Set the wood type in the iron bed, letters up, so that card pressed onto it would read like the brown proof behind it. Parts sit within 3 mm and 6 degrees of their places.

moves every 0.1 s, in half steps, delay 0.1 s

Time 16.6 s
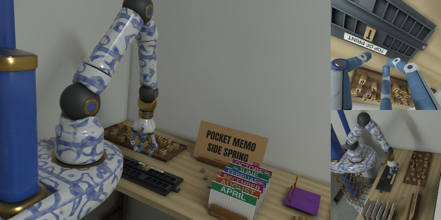C518 R485636533495600507419492558026t500457646i509505647m492505647e477500493

R466498618497516499500
R466498618497516499500
R468498617497516499500
R468498617497514499500
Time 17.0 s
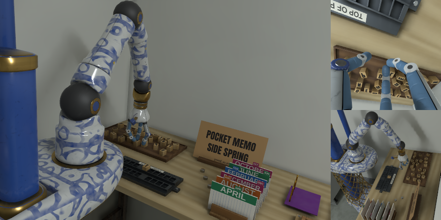C518 R478636558497600504426495568026t500457646i509505646m492505647e468506507

R466498618497514499500
R467498620499516498500
R469498619499516496500
R469500615499516498500
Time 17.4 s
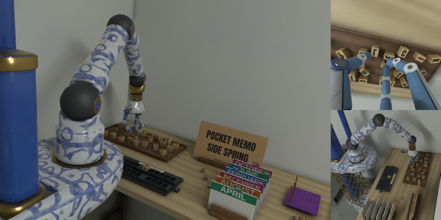C518 R471635583498600501434498575026t500457646i509505646m492505647e461517520

R471504608499514498500
R478510581499510498500
R485516551501508497500
R494512524
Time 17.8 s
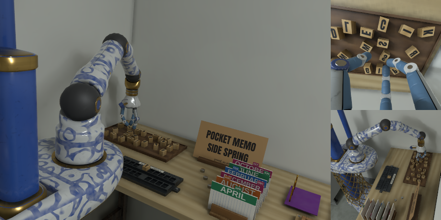C518 R466637602500600499441501581026t500457646i509505646m492505647e456534531

hold
hold
hold
hold
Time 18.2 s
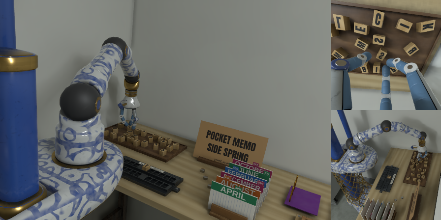C518 R465638604500600500443500582026t500457646i509505646m492505647e455538532

Rt500507500
hold
Rt500506500
hold
hold
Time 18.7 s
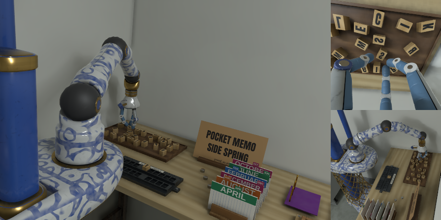C518 R465638604500600500443500582022t500464647i509505646m492505647e455538532

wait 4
R500510500501502502500
R500522500501504502500
R500530500
R499530498
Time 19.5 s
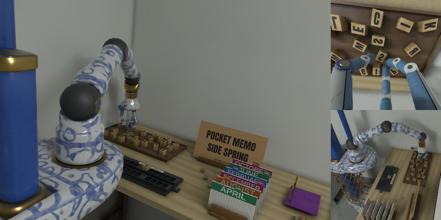C518 R465641604500600500444500583021t500464647i509505646m492505647e455539533

R499524498
R500520500
R500514500
R500508500
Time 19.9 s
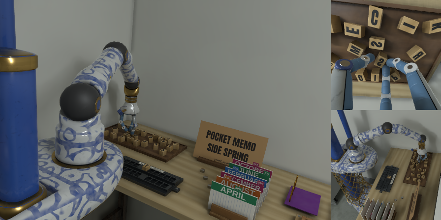C518 R465646604500600500444500583021t500464647i509505646m492505647e455542534

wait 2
R500500500
hold
Rt500507500
hold
Rt500507500
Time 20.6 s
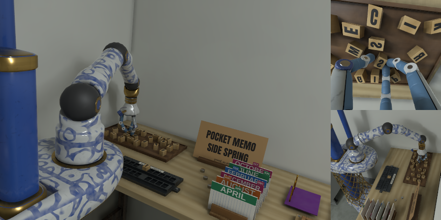C518 R465647604500600500444499583020t500466647i509505646m492505647e456543534

Rt500504500
Rt500505500
Rt500507499i499499500m499499500
Rt500508499m499498500
Rt500508498i499497500m499497500
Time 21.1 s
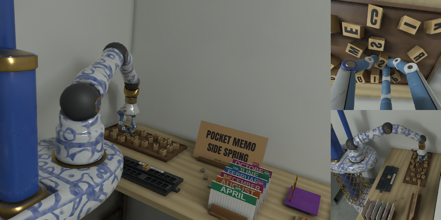C518 R465647604500600500444500583016t500473647i509506647m492506647e456543534

Rt500507497i499496499m500496499
Rt500505497i499494499m500494499
Rt500503497i499493498m501493498
hold
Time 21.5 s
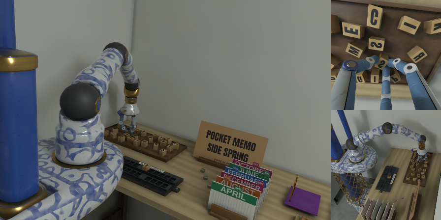C518 R465647604500600500444499583016t500474647i508506647m491506647e456543534

hold
R500480500
R500460496
R510442475497496499500
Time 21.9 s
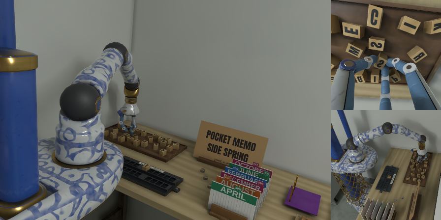C518 R465646604500600500444499583016t500471646i508504647m491503646e455542534

R520440447496492500500
R531458419496490500500
R538482398495488498500
R542498387495486498500e515432456
